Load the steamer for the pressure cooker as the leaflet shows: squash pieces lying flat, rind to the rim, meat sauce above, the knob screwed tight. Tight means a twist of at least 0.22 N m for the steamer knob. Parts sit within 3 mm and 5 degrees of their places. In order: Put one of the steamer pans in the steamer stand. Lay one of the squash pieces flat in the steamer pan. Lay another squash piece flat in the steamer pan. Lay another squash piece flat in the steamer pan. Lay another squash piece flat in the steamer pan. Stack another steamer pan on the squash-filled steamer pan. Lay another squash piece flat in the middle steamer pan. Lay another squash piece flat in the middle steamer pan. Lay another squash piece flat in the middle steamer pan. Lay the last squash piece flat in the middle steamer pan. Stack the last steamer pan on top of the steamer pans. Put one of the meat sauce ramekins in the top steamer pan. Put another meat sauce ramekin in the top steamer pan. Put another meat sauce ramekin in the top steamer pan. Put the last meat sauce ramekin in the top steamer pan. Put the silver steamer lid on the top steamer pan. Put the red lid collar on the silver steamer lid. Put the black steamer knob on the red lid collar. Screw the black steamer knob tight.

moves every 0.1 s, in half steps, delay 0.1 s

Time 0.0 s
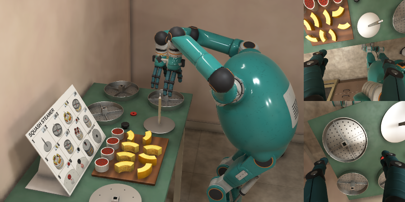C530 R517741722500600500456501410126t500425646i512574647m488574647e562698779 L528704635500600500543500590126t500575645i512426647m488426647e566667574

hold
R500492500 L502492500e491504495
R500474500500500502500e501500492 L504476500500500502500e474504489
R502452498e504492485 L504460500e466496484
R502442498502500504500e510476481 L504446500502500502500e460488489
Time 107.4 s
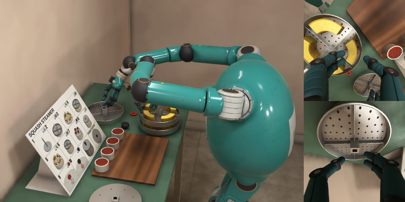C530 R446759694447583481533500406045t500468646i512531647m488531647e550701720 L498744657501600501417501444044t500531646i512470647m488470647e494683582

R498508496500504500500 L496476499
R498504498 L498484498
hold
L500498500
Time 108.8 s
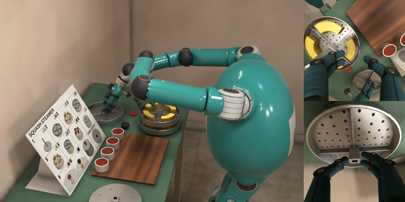C530 R446768693447583483531500405028t500478646i512523647m488522647e549706717 L498739656501600501417501444045t500532646i512469647m488469647e494680581

Rt500503500i500495500m500499500
Rt500502499i500499500m500497499
Rt500512495i500492497m500490496
Rt500521490i500485494m500483493
R500502500t500527487i500480492m500478491
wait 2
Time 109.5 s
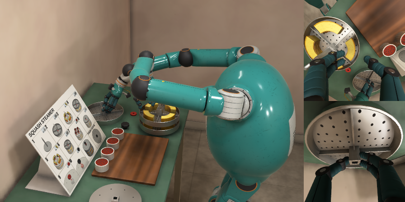C530 R445768693447583483531500405020t500482645i512519646m488519646e549707717 L498739656501600501417501444045t500532646i512469647m488469647e494680581

L491504495t500508500i500492500m500492500
R500498500 L478512487t500516500i500484500m500484500
R500488500 L459522475500498500500
R500474500 L441532463498496500500
R500446500 L424540453498494502500
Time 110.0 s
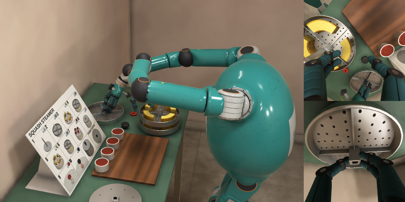C530 R446768693447583483531500405020t500482645i512519646m488519646e549707717 L493742653501600501417502444070t500545646i512457647m488457647e493681578

R504422500e502452518 L415548446500494502500
R515408494500506500500 L419546450500496502500
R531406488500510500500 L428542455498496502500
R554412481500514500500 L441534465
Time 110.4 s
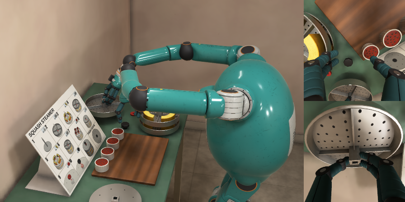C530 R447753693446583484529500404020t500482645i512519646m488519646e550698721 L476751643501600500420501440077t500548646i512454647m488454647e493686571

R574416477500520500500 L454526473500498502500
R587424471500522498500 L471516481
R595432466498524498500e537442536 L484510488
R598438464498524500500e534444528 L493506495
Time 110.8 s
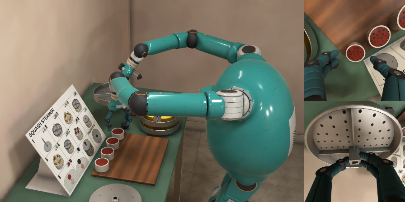C530 R461735688444583492516501401020t500482645i512519646m488519646e558685731 L465757637500600500421500439077t500548646i512454647m488454647e492690568

R602440465500524500500e529448521 L496502499
R602444465500522498500e524454513
R602446465498522498500e519454506
R602448463498524498500e514452498
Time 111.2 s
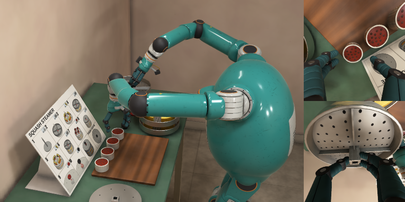C530 R482722680443582501498500400020t500482645i512519646m488519646e564674736 L464758636500600500421500439077t500548646i512454647m488454647e492690568

R600452465500522498500
R595458468500516500500
R583472472500512498500
R568490477
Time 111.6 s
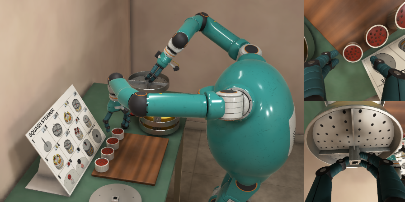C530 R504712673443582509483499401020t500482645i512519646m488519646e567665736 L464758636500600500421500439077t500548646i512454647m488454647e492690568

R552508481
R531528488
R513540494
R504534498
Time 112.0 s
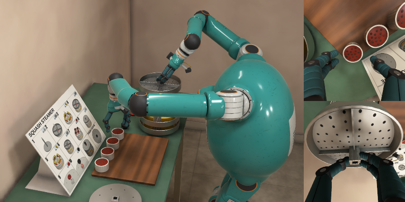C530 R515713669444582511480499402020t500482645i512519646m488519646e567663735 L464758636500600500421500439077t500548646i512454647m488454647e492690568

R500520498
R500510500
hold
hold
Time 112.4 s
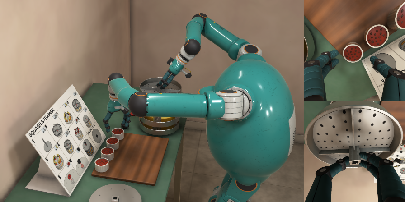C530 R516719668445583511480499402020t500482645i512519646m488519646e565666735 L464758636500600500421500439077t500548646i512454647m488454647e492690568

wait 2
R500500500500500502500
R500502500
R500504500498500502500
R500506498
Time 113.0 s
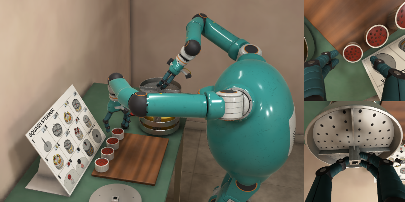C530 R515720669444582511480499402020t500482645i512519646m488519646e566667735 L464758636500600500421500439077t500548646i512454647m488454647e492690568

R502510500
R502510500
R500510500
R500510500
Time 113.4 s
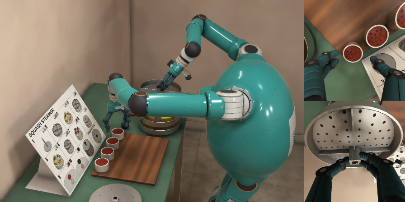C530 R516722669443582510480498402020t500482645i512519646m488519646e565668735 L464758636500600500421500439077t500548646i512454647m488454647e492690568

hold
hold
hold
R500506500
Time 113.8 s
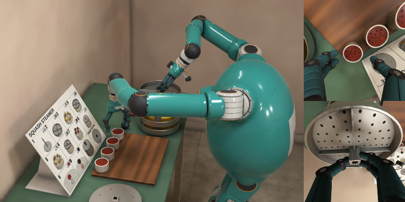C530 R515723669443582510480498402020t500482645i512519646m488519646e565669735 L464758636500600500421500439077t500548646i512454647m488454647e492690568

R500518500
R502526500
R502526500
R500530498
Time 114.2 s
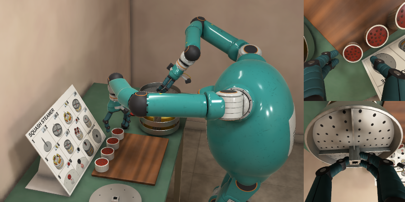C530 R515727669443582510480498402020t500482645i512519646m488519646e564671735 L464758636500600500421500439077t500548646i512454647m488454647e492690568

R500534500
R500538500
R502540500
R502538500
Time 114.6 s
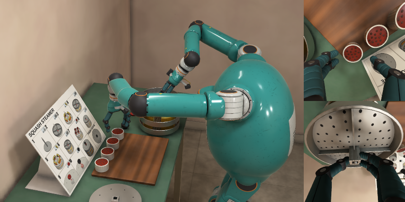C530 R515734668443582510480498402020t500482645i512519646m488519646e563677735 L464758636500600500421500439077t500548646i512454647m488454647e492690568

R500532500
R500522500
R500516500
hold
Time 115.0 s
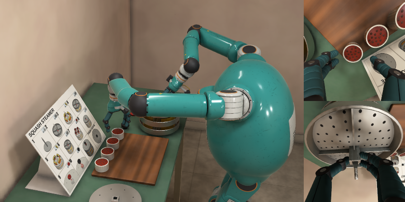C530 R515741668443582510480498402020t500482645i512519646m488519646e561682735 L464758636500600500421500439077t500548646i512454647m488454647e492690568

R502502500
hold
hold
Rt500524488i500482493m500480492 L502502500t500499500m500501500
R500502502t500512495i500491497m500490497 L504512501t500495500i500504500m500505500
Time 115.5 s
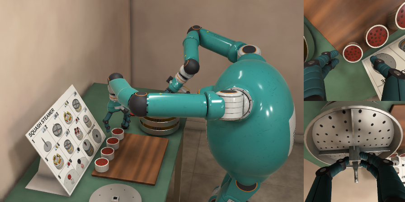C530 R515742668443582510480499402020t500482645i512519646m488519646e561683735 L464758636500600500421500439077t500548646i512454647m488454647e492690568

Rt500499500i500500501m500500501 L506524503500498500500
R500500500t500498500i500501500m500501500 L504530503i500504500m500505500
R500498500t500497500i500502500m500502500 L502530502t500496500i500505500m500505500
R504492500t500497500i500503499m500503499 L500522500t500496500i500505500m500505500
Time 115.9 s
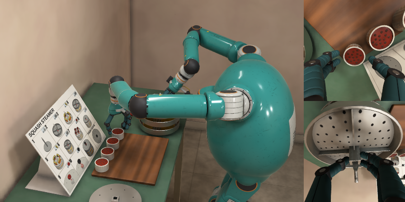C530 R516742668443582510480498402023t500480645i512521647m488521647e561682735 L465762637500600500421500438068t500543646i512457647m488458647e492692568

R512484501t500491500i500509499m500509499 L500512500t500495500i500505500m500505500
R522472497t500489500i500510500m500509500 Lt500495500i500505500m500505500
R528464497i500507500 Lt500495500i500505500m500505500
R526464495m500503500 Lt500495500i500505500m500505500
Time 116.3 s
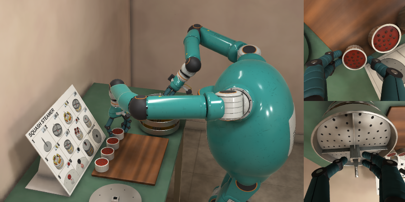C530 R518739668443582510480498402038t500472645i512528646m488528646e562680735 L465765637500600500421500438058t500538646i512463647m488464647e492694568

R522470495 Lt500501500i500505500m500505500
R516480496 Li500505500m500501500
R510488499 Lt500497499i500502499m500502499
Lt500489498i500504499m500505499
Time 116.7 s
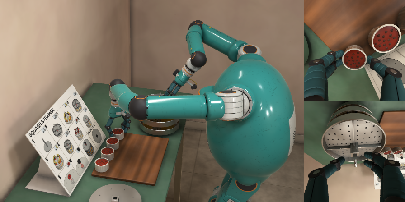C530 R523732667443582510480498402046t500468645i512531646m488531647e563676735 L465765637500600500421500438054t500538646i512467647m488467647e492694568

R500496500 Lt500484497i500507498m500509498
R500498500 Lt500484497i500509498m500510498
Li500510498m500511498
hold
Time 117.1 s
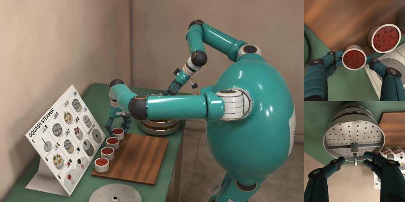C530 R523731667443582510480498402046t500468645i512531646m488531647e563675735 L465765637500600500421500438050t500535645i512467647m488467647e492694568

hold
Rt500498501i500502501m500502501
Rt500487504i500512503m500513503
Rt500476504i500523503m500528503
Rt500467500i500535500m500532500
Rt500471497i500532497m500530497
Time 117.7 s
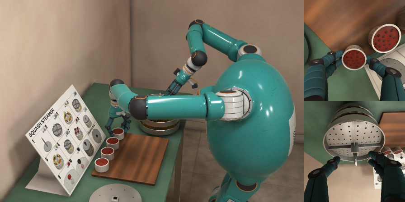C530 R523731667443582510480498402081t500451649i512547650m488550650e563675735 L465765637500600500421500438050t500535645i512467647m488467647e492694568

hold
Rt500489498i500509498m500510498
Rt500494498
Rt500498499
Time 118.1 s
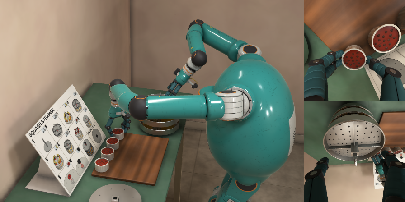C530 R523731667443582510480498402126t500425646i512574647m488574647e563675735 L465765637500600500421500438050t500535645i512467647m488467647e492694568

R500494500t500509500i500491500m500492500
R500482500t500513500i500488500m500488500
R498468502500502500500t500512500i500489500m500489500
R493456507500506498500t500508499i500489499m500490499
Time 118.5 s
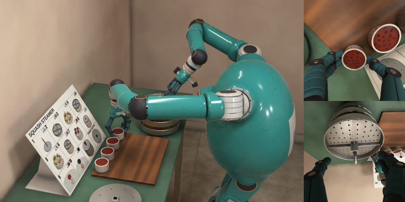C530 R523729667443582510480498402112t500435646i512564647m488564647e563674735 L465765637500600500421500438050t500535645i512467647m488467647e492694568

R486460516499512494500t500506500i500489500m500490500 L500492500
R475480525499524488500t500505500i500489500m500490500 L500480500
R468500532496536482500t500506500i500488500m500489500 L500458500
R468512538491544479500t500507499i500488496m500489498 L500432502
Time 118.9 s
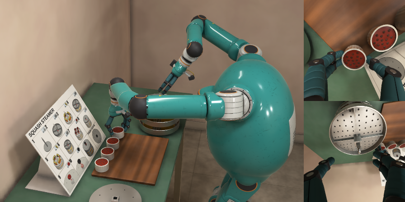C530 R520723671450585516467499406092t500443646i512551647m488552647e565669735 L465763637500600500421500438050t500535645i512467647m488467647e492693568

R473520544487552479500t500508500i500488492m500489494e498506498 L503414508
R480524551485558478500t500508500i500487485m500488488 L508408517500502500500
R485524556483562476500t500508498i500490488m500488486 L517416536
R489526560479562478500t500509493i500497493m500496493 L529436559498504498500
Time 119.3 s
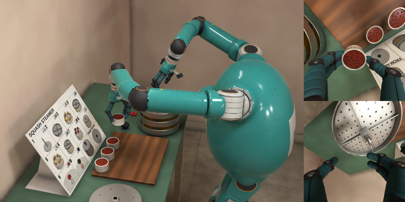C530 R515727682474594522432499426066t500452645i512534636m488536638e564670735 L466744639500600500421500439050t500535645i512467647m488467647e493684568

R492524562478562483500t500509490i500498497m500497495 L542452579
R494524563476562485500t500511487m500498498 L552466592500504500500
R498526565474560487500t500508496m500498499 L562474593e516480579
R499530571473558491500t500498501m500499499 L573478588500504500500
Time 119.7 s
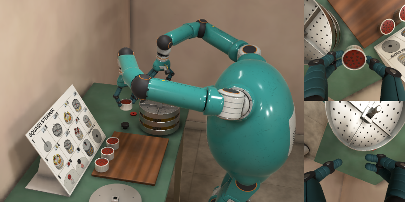C530 R514733695495599512406500466048t500466633i512531631m488531631e568676740 L477735657500600500419500442050t500535645i512467647m488467647e494679582

R500536585479546497500t500499498 L580478577500504500500
R504544600490524499500t500502495 L587478568500504500500
R505546602496508500500t500502498i500498499m500498499 L588482558502504500500
R503544592t500504500i500496499m500496499e541512521 L580490546
